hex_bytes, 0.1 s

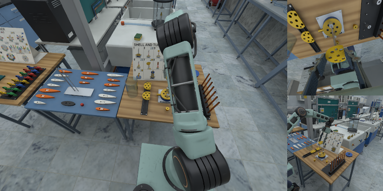R 173 482 506, -6 87 -50, 99 0 -12, 58. Base. Camera 704, 0 81 59, 100 0 0

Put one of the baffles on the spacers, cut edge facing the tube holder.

8347FF85B800800800A5A800800800
